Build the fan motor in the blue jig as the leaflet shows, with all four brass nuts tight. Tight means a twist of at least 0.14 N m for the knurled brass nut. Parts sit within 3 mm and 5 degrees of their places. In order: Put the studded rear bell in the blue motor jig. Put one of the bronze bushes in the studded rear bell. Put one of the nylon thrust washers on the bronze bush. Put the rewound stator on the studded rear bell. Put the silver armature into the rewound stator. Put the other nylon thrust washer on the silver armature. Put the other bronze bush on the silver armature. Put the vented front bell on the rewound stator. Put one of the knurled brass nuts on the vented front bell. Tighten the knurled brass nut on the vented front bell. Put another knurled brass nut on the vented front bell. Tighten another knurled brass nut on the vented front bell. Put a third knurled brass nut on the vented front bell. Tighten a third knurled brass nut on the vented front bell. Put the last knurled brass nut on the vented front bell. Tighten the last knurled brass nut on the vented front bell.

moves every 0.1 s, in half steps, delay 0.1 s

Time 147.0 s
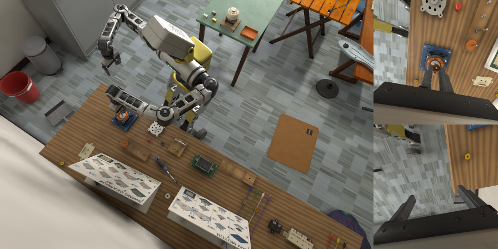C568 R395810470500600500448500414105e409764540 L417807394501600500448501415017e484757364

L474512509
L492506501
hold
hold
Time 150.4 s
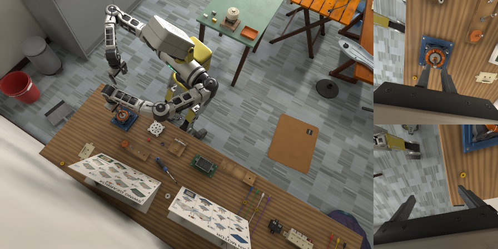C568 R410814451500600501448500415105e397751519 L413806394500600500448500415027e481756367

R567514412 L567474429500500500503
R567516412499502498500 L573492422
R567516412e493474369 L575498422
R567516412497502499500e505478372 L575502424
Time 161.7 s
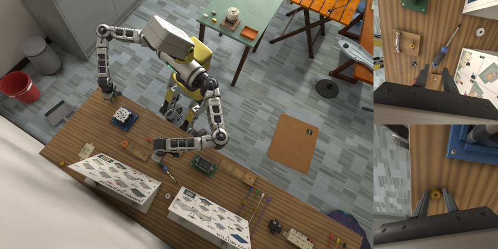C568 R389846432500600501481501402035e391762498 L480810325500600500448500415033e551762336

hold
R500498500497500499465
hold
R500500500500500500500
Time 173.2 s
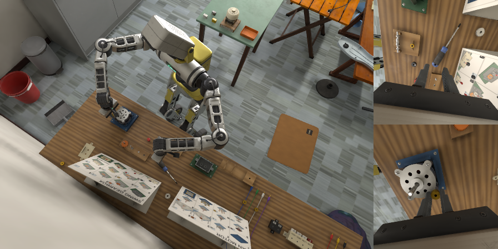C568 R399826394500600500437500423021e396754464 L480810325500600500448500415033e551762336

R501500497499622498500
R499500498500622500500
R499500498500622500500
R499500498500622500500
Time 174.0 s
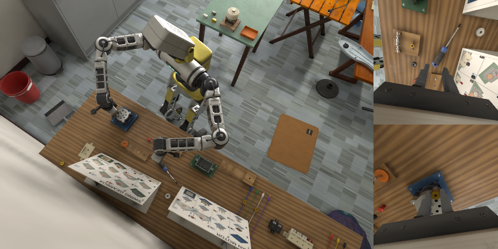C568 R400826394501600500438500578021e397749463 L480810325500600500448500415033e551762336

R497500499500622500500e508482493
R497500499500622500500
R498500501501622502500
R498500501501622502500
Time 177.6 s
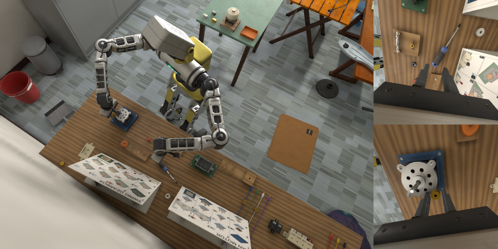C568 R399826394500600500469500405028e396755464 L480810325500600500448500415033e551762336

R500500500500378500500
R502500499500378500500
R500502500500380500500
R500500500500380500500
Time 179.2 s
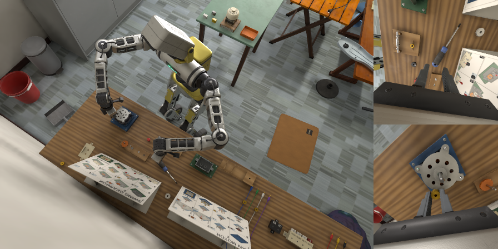C568 R399826394500600500552500415021e395757465 L480810325500600500448500415033e551762336

R500500500500622500500
R502500499500622500500
R502500499500622500500e504488492
R502500499500622500500
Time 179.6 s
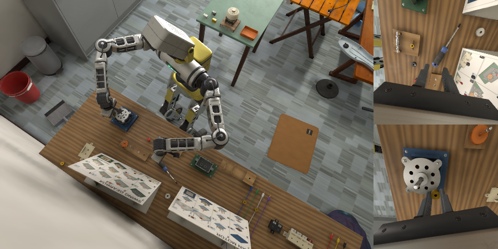C568 R399826394500600500455500410021e396755464 L480810325500600500448500415033e551762336

R502500499499622498500
R501500497499620498500
R499500498500620500500e504486494
R499500498500622500500
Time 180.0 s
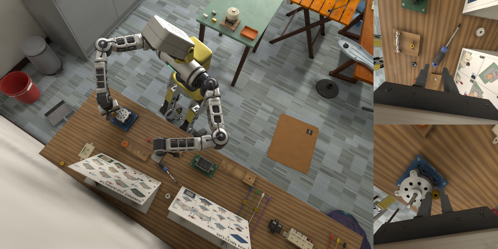C568 R399826394500600500402500478021e396752464 L480810325500600500448500415033e551762336

R499500498500622500500
R499500498500622500500
R499500498500622500500
R499498498500622500500e507480496
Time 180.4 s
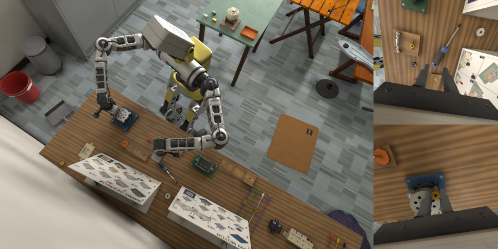C568 R399826394500600500416500554021e397751463 L480810325500600500448500415033e551762336

R499498498500622500500
R497498499500622500500
R497498499500622500500
R497498499501622502500
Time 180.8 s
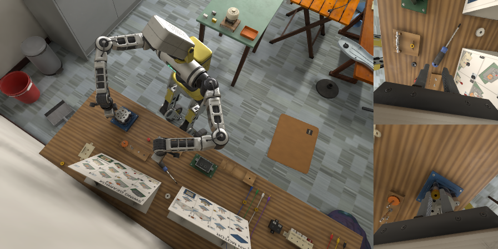C568 R399826394501600500489500599021e398747462 L480810325500600500448500415033e551762336

R498498501501622502500
R498498501500622500500
R498498501500620500500e510478492
R498498501500612500500
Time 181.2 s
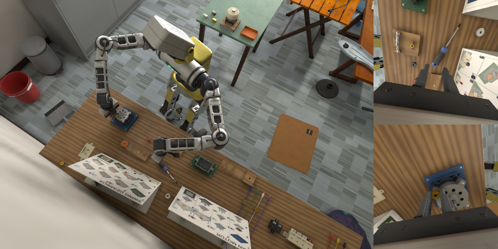C568 R399826394500600500571500571021e399745461 L480810325500600500448500415033e551762336

R498498501500572500500
R498498501500528500500
hold
hold
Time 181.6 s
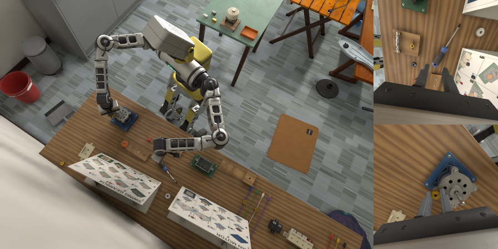C568 R399826394500600499594500534021e401742460 L480810325500600500448500415033e551762336

R498498501502500499510
R498498501502500499507
R500498500500498500500
hold
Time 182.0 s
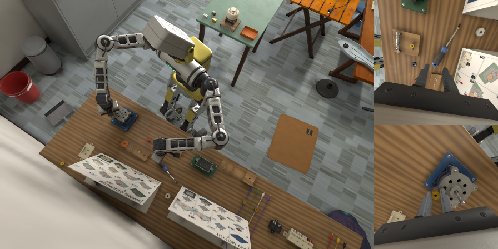C568 R399826394500600500594500534021e401742460 L480810325500600500448500415033e551762336

hold
hold
R501500502500492500500
R501502502500450500500
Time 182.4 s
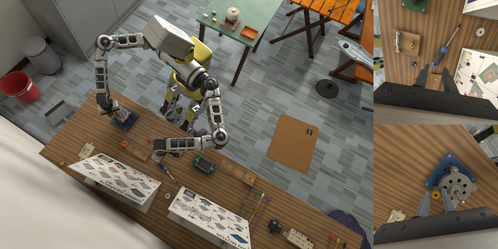C568 R399826394500600500594500535028e401742460 L480810325500600500448500415033e551762336

R500502500500406500500
R500502500500384500500
R500500500500380500500
R500500500500378500500
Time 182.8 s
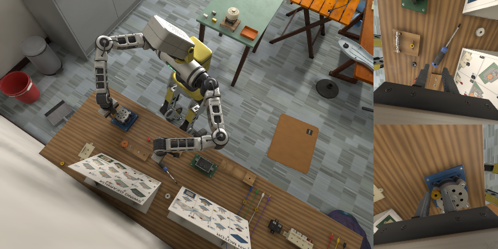C568 R399826394501600500551500586028e399745461 L480810325500600500448500415033e551762336

R500500500500378500500
R500500500498378501500e495512504
R500500500498378501500
R500500500500378500500
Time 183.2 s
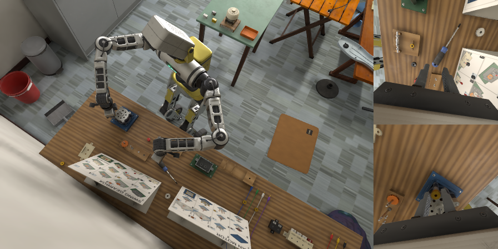C568 R399826394500600500454500589028e397749463 L480810325500600500448500415033e551762336

R500500500500378500500
R500500500500380500500
R502500499500380500500e498506501
R500500500500378500500
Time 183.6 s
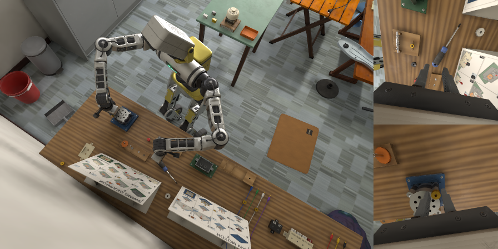C568 R399826394500600500402500520028e396752463 L480810325500600500448500415033e551762336

R500500500500378500500
R500502500500378500500
R499500498498378501500
R500500500500380500500
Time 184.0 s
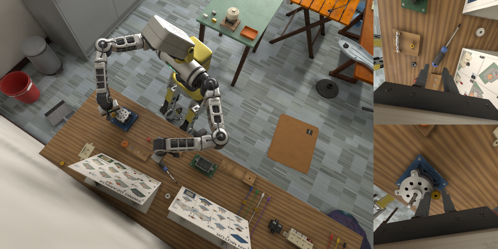C568 R399826394500600500423500436028e396754464 L480810325500600500448500415033e551762336

R500500500500380500500e499506503
R500500500500378500500
R500500500500378500500
R500500500500378500500
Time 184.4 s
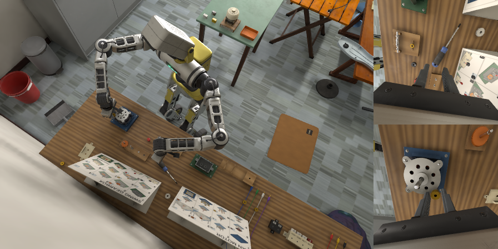C568 R399826394500600500490500400028e395755464 L480810325500600500448500415033e551762336

R500500500500378500500e499504503
R500500500500378500500
R500500500500380500500
R500500500500380500500
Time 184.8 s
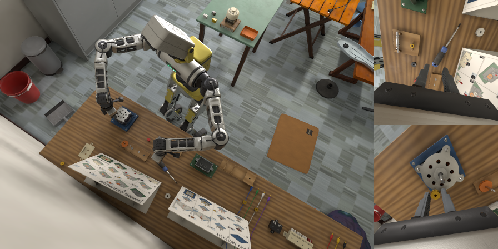C568 R399826394500600500572500430028e395757465 L480810325500600500448500415033e551762336

R500500500500386500472
R500500500501428502500
R500500500501474502500
R500500500500496500500
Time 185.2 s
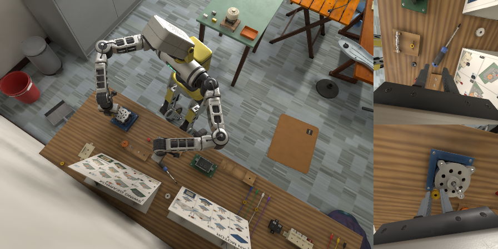C568 R399826394500600500599500488021e395759465 L480810325500600500448500415033e551762336

R500500500500508500500
R500500500500550500500e502488499
R500500500500594500500
R500500500500616500500
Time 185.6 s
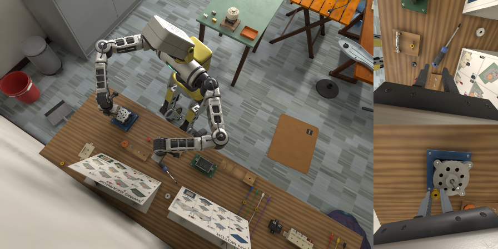C568 R399826394500600500594500465021e395758465 L480810325500600500448500415033e551762336

R500500500500620500500
R500500500500622500500
R500500500500622500500
R500500500500622500500e503486497
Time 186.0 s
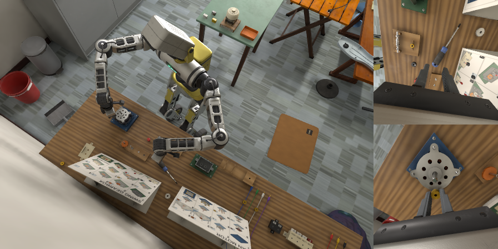C568 R399826394500600500532500405021e395757465 L480810325500600500448500415033e551762336

R502500499500622500500
R502500499500622500500
R502500499499622498500
R502500499500620500500
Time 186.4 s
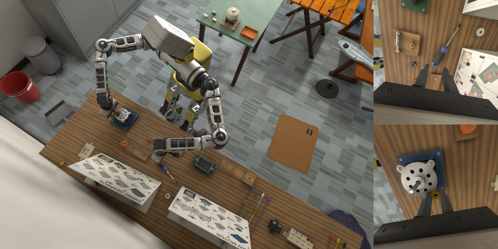C568 R399826394500600500437500423021e396754464 L480810325500600500448500415033e551762336

R502500499500620500500e504484499
R499500498500622500500
R499500498500622500500
R499500498500622500500
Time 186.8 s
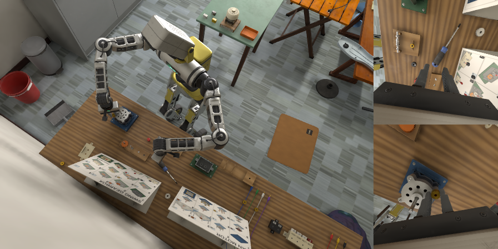C568 R399826394500600500401500489021e396752464 L480810325500600500448500415033e551762336

R499500498500622500500
R499500498500622500500
R499500498500622500500e506482498
R499500498500622500500
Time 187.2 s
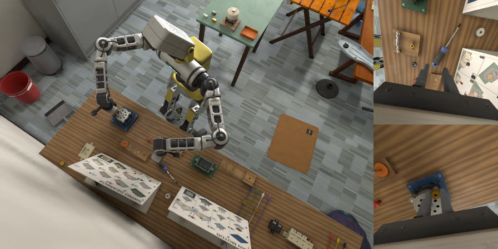C568 R399826394501600500438500578021e397749463 L480810325500600500448500415033e551762336

R499500498501622502500
R497500499501622502500
R498500501500620500500
R498500501500622500500
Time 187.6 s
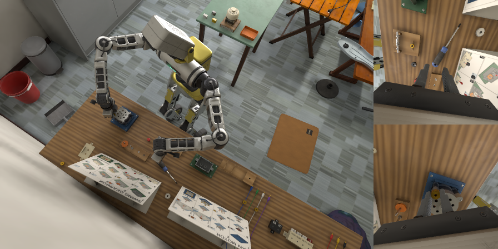C568 R399826394500600500522500598021e398747462 L480810325500600500448500415033e551762336

R498500501500622500500e510478492
R498500501500622500500
R498500501501614502500
R498500501503572501500
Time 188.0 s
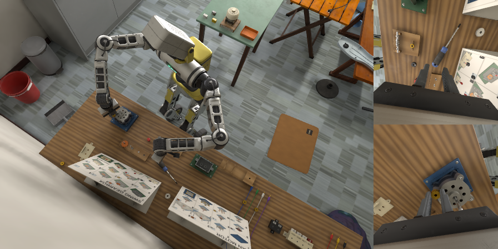C568 R399826394500600499589500545021e400742461 L480810325500600500448500415033e551762336

R498500501500526500500
R498500501500504500500
hold
R498500501500500500510
